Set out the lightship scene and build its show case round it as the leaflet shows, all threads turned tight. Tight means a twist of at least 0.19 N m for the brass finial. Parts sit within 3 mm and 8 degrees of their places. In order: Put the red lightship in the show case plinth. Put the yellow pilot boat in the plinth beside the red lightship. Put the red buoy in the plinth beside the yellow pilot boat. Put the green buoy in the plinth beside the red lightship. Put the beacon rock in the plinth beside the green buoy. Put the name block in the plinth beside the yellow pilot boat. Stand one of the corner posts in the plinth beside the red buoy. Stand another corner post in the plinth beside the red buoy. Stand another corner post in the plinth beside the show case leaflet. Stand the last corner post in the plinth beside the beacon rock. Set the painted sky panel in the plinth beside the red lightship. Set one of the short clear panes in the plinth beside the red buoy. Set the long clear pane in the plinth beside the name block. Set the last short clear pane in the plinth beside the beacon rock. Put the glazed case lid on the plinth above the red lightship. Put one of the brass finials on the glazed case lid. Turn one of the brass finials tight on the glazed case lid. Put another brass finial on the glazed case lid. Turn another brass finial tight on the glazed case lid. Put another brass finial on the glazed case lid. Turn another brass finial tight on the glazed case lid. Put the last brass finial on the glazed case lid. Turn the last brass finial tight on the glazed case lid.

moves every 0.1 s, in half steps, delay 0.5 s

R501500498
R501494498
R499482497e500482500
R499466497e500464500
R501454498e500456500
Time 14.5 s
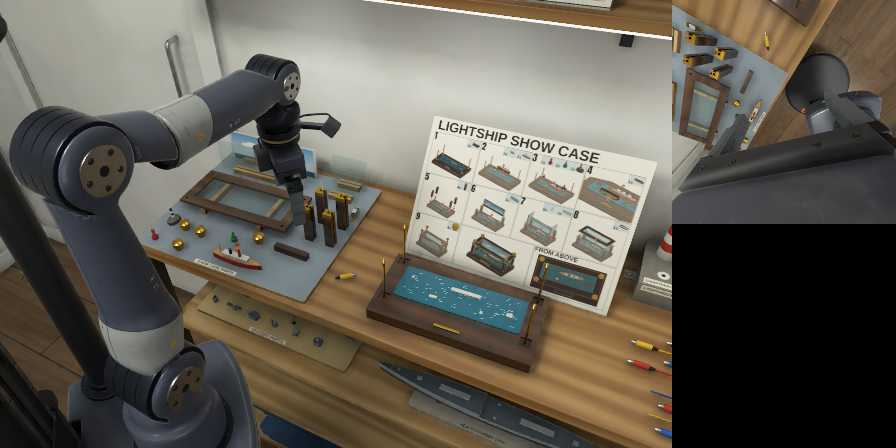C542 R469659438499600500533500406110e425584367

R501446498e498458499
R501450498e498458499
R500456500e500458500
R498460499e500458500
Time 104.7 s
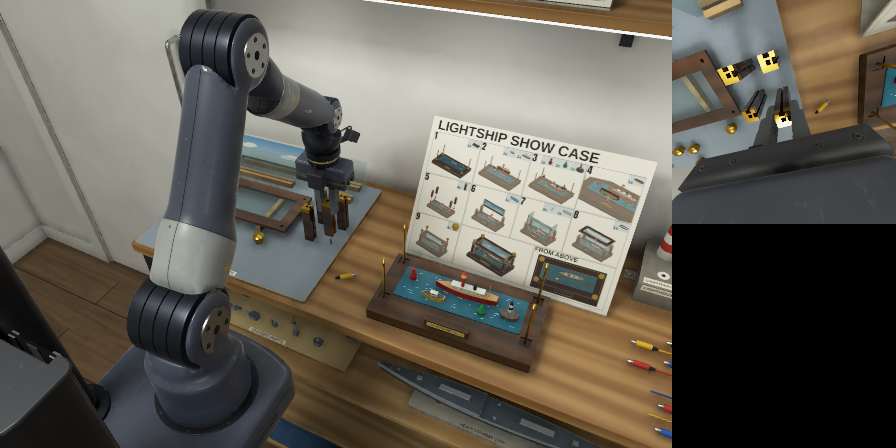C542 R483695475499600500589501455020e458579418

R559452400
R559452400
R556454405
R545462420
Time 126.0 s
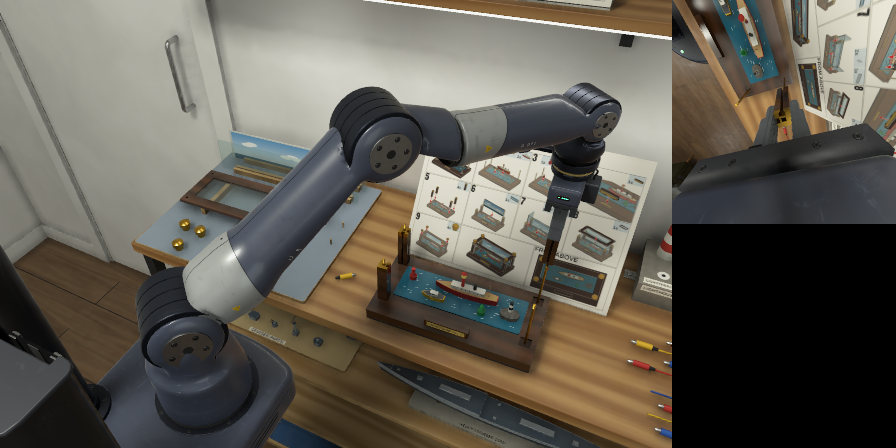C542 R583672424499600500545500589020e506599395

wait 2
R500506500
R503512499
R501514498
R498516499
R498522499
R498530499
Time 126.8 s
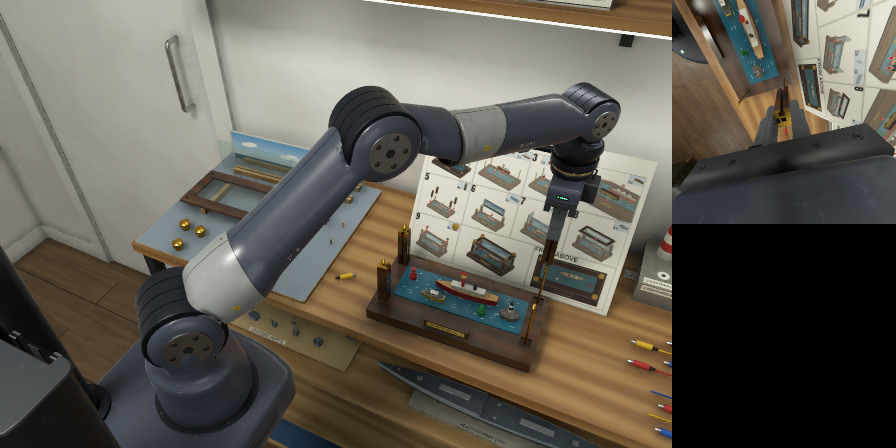C542 R583672424499600500545500589020e505599395

R498542499
R497552501
R497556501
R498556499
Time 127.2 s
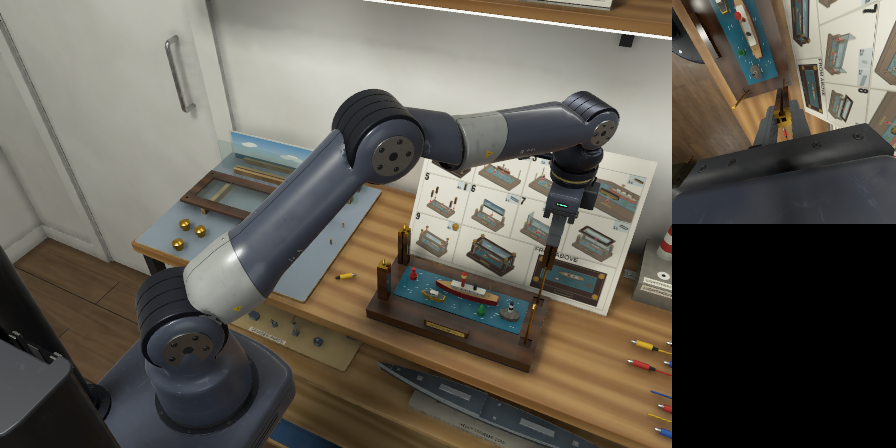C542 R583676424499600500545500589020e506600395

R498552499
R498544499
R497532501
R497524501
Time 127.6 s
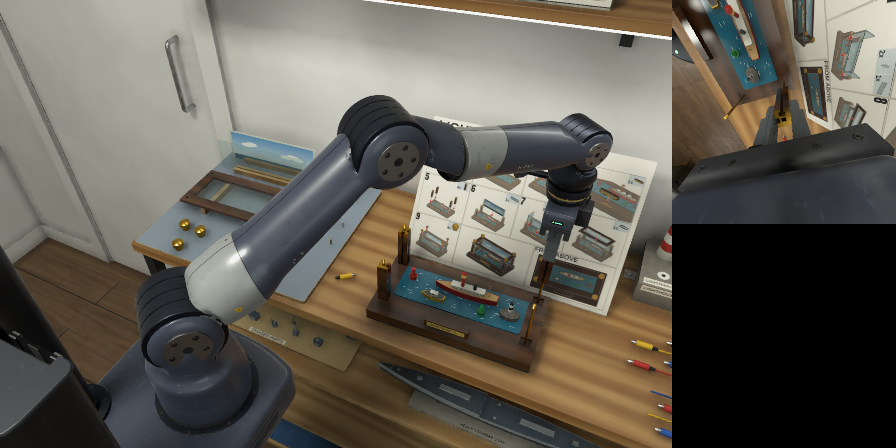C542 R583686424499600500545500589020e508603396

R498516499
R498514499
hold
R498502499
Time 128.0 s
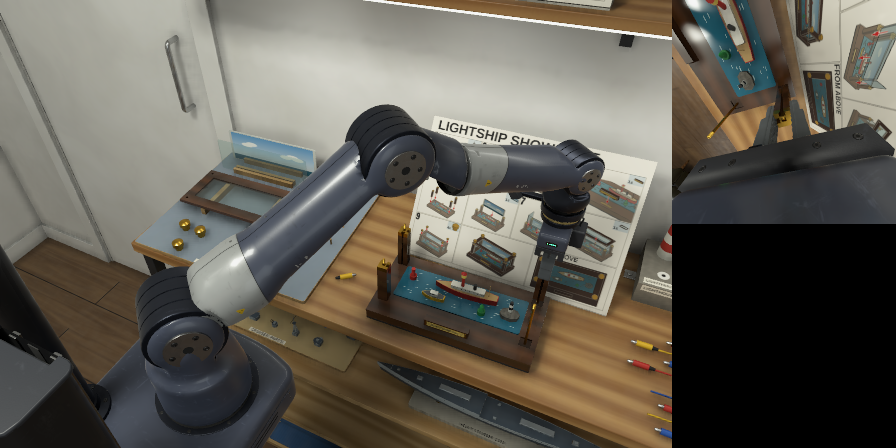C542 R583697424499600500545500589020e510607396

hold
hold
R498502499500498500510
hold
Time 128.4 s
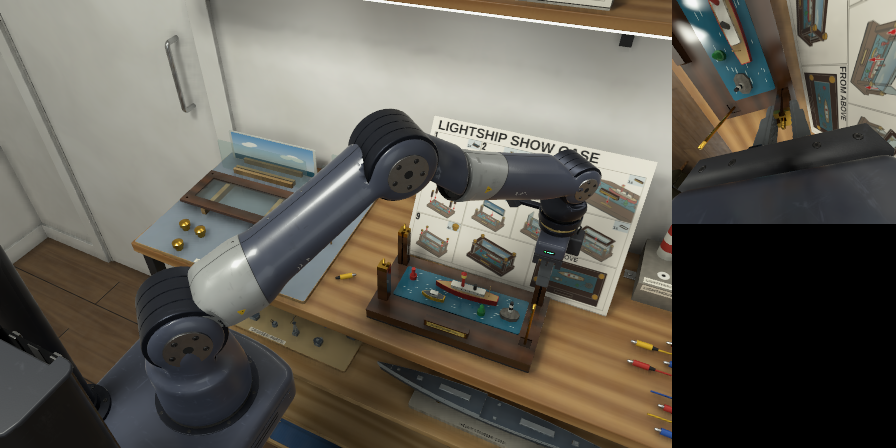C542 R583701424499600500545500589020e511608397

hold
hold
hold
hold
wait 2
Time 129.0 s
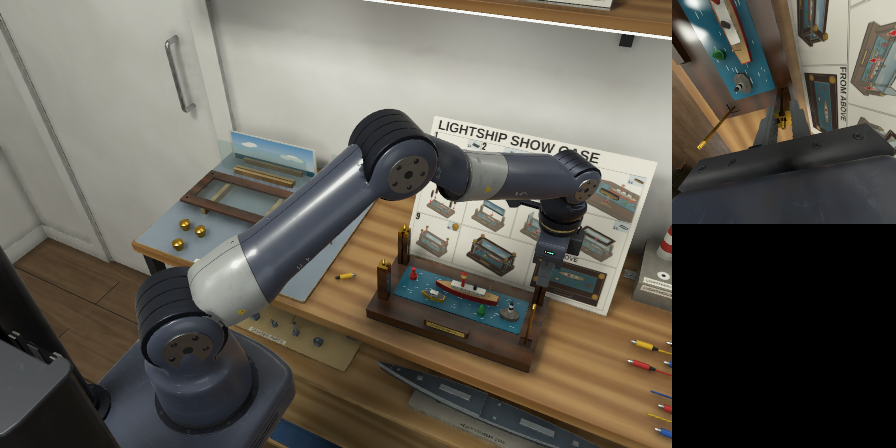C542 R583701424499600500545500590020e511608397

R498488499
R498472499
R495450502501502498500
R490428506500504500500
R472426516500512500500
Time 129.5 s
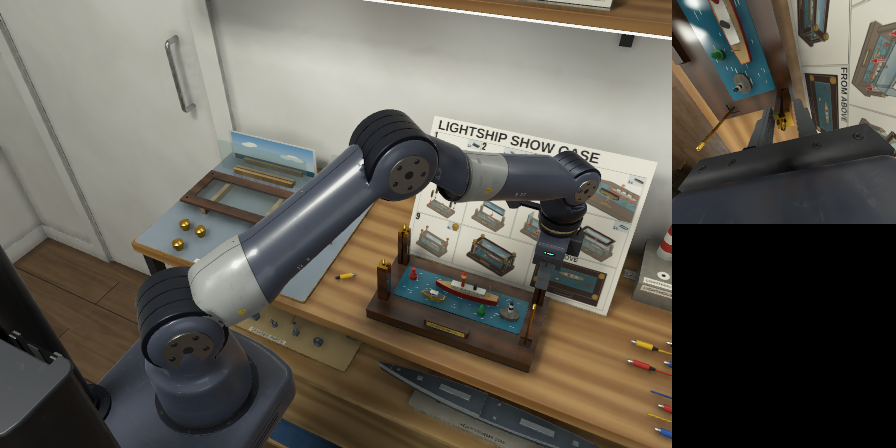C542 R583701424499600500545500590030e511609397

R449446533500522500500
R426472550500532500500
R409490563500538500500
R399500569500542500500
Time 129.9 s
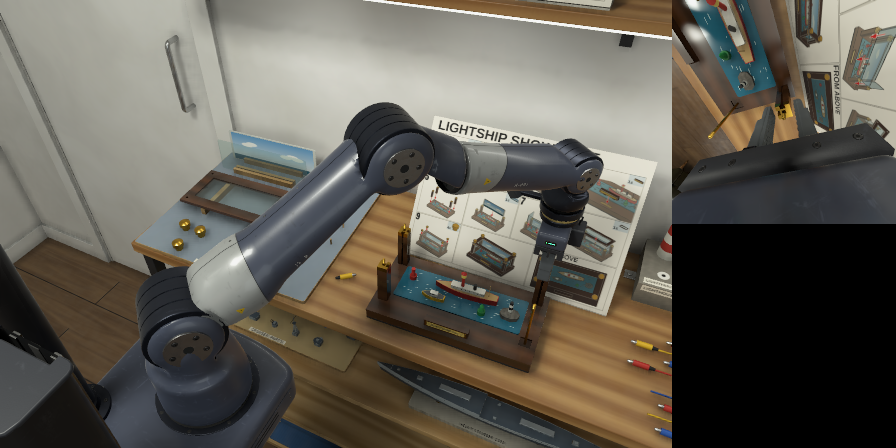C542 R583694425499600501545500589030e510606396

R396502570500544500500
R395502572500546500503
R393502571500546500500
R393502571502546501500
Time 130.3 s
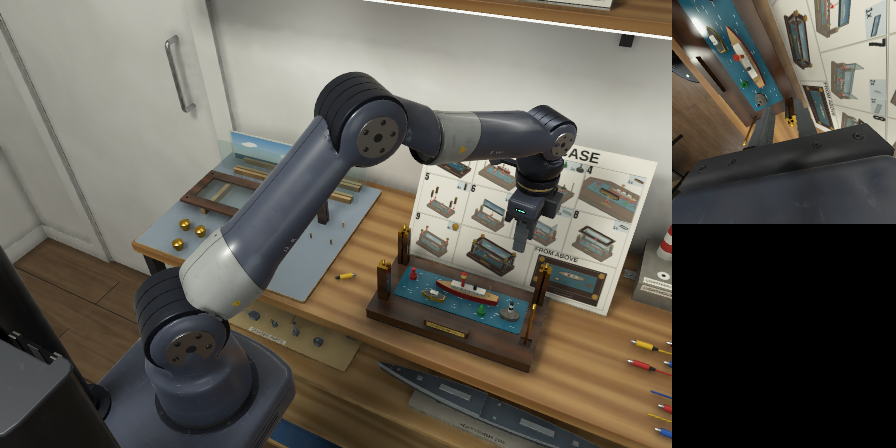C542 R570684433500600501562500579030e501595398

R395502572502546501500
R396502570499546502500
R396500570499544502500
R396502570502544501500
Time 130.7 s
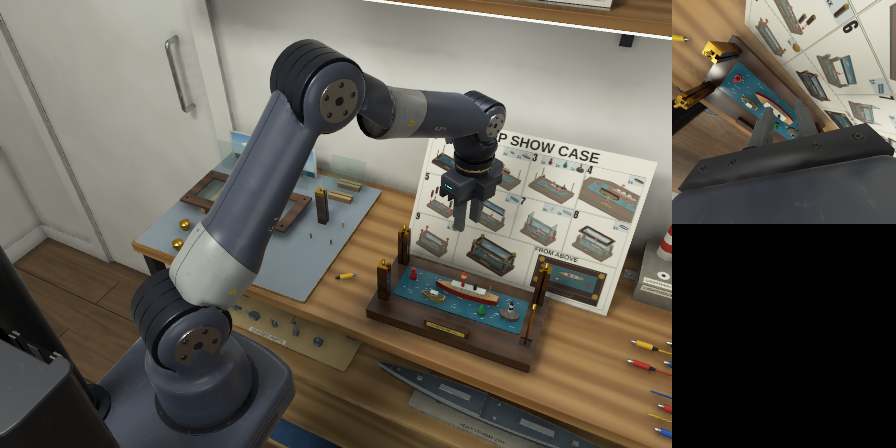C542 R547685449500600500584500554033e488587405

R395502572502546501500
R396502570502546501500
R396502570502546501500
R400502567502544501503
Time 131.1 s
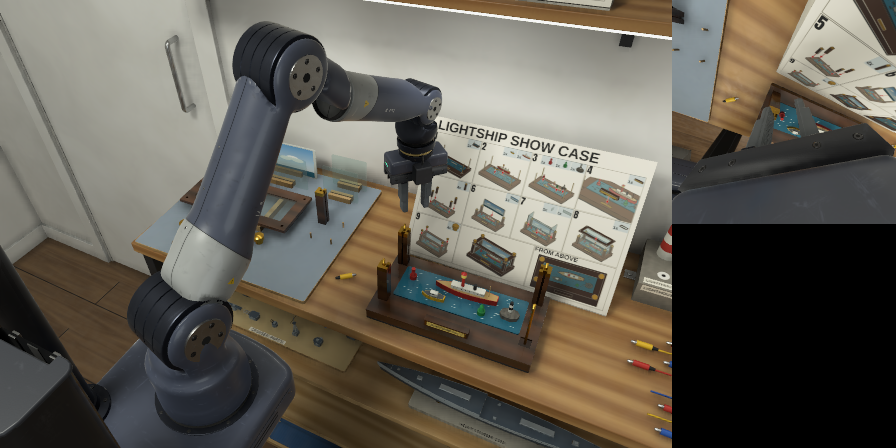C542 R527685462500600500597500526033e477582411

R406502564500542500500
R421508554500536500500
R438520541502528501500
R463528525502516501503
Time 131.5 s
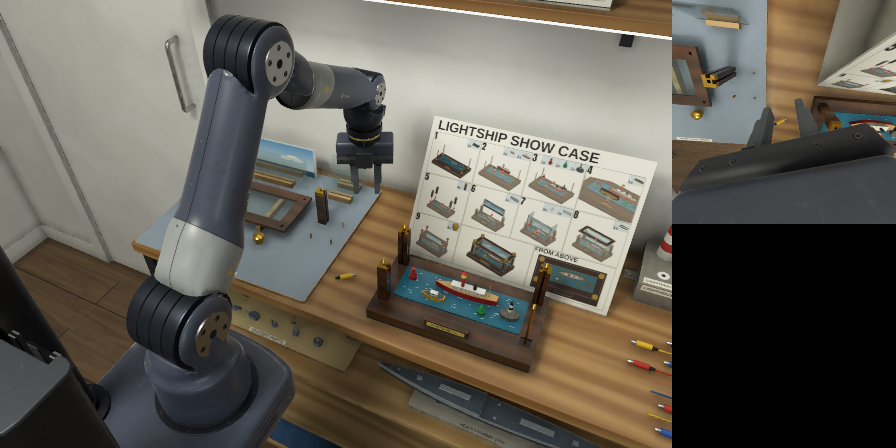C542 R501686480500600500599500487033e466581418

R483534509501506503500
R497526501
R502512497
hold
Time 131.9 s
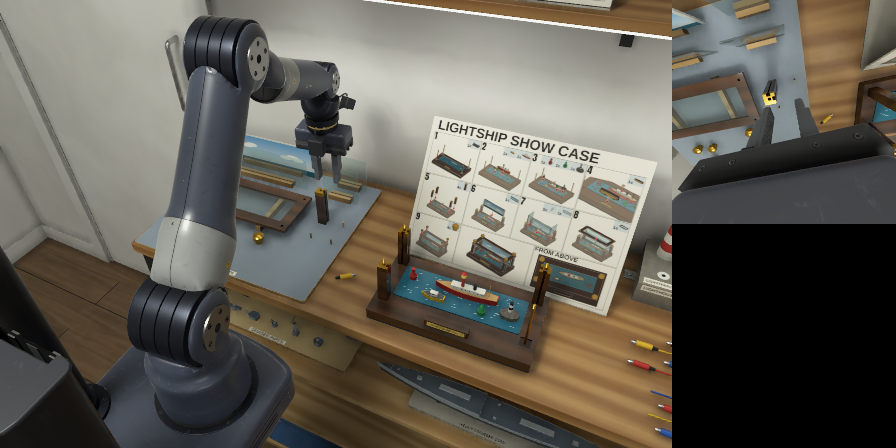C542 R481688493500600499591499459033e458584425

R499498497
hold
hold
hold
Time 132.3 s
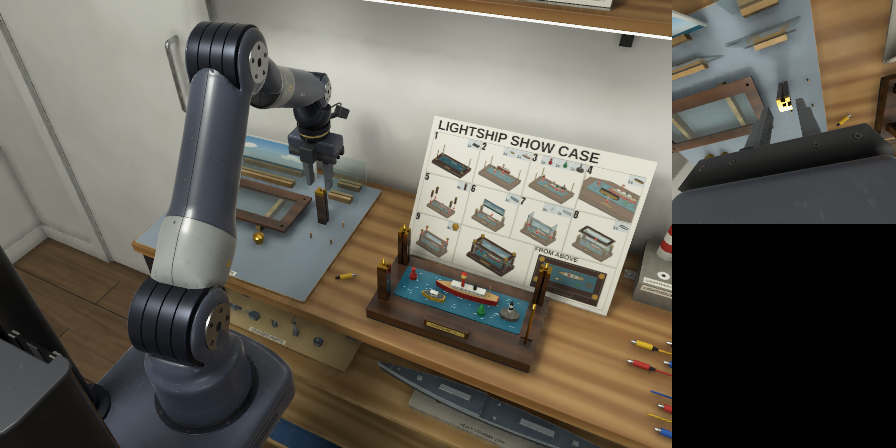C542 R478694495499600499589500455036e457587429

hold
hold
R502498497
R503498495
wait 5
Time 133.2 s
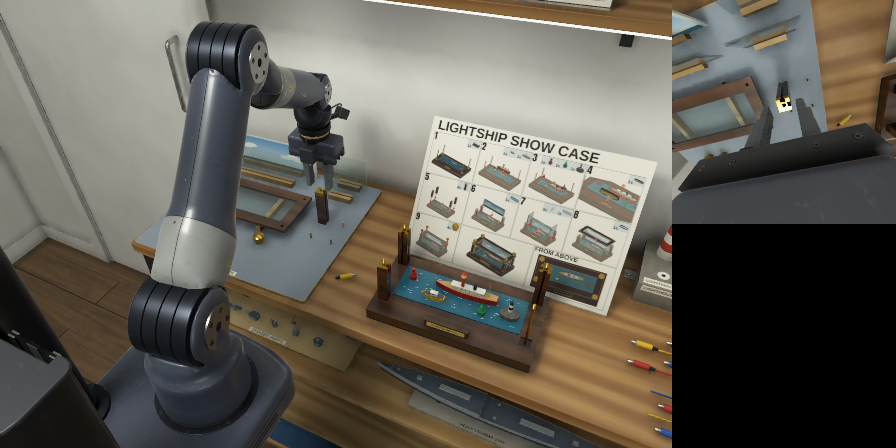C542 R478694495499600500589501455036e457587429

hold
R500512500
R499524502
R498532499
R499532497
R499528497
R499524497
hold
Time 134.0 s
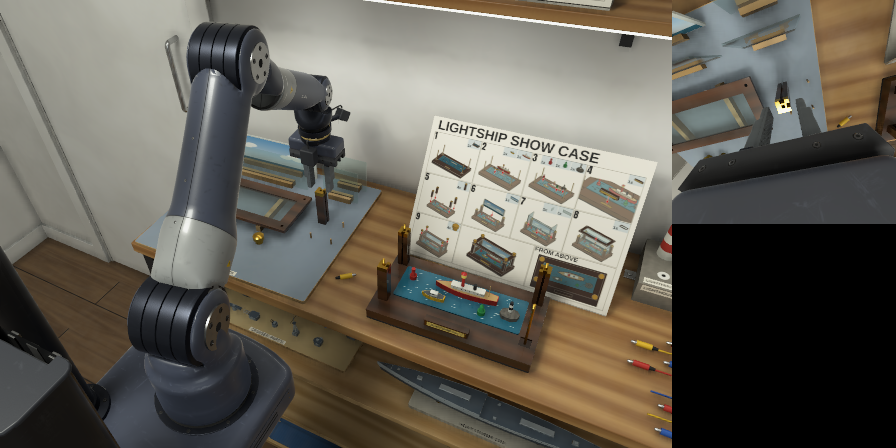C542 R478696495499600500589501455036e457588430

R501502498
hold
R499498497500502500464
R499498497
